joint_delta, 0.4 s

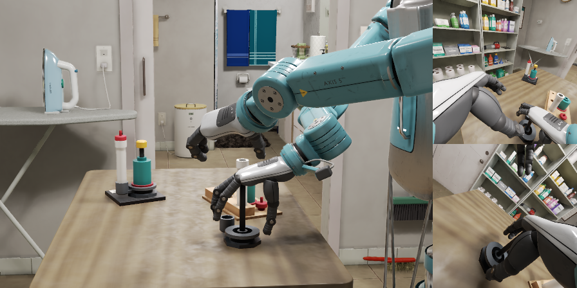R joints 52 -6 -91 84 -10 -89 92, 446 118 761, 27 2 -96, 96 0 27, 83, tips 15 -2 124, 21 96 126, 4 96 125. L joints 62 76 -72 116 98 -24 31, 464 206 913, -11 -70 -71, -99 16 0, 83, tips 15 2 124, 21 -96 126, 4 -96 126. Torso joints 264. Base. Camera 417 1245 1136, 7 -98 -20, -100 -7 0

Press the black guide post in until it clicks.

R519508536567531441463485t500509500i500493500m501494500 L501501501501500499501501t500500500i500500500m500500500 B500500500
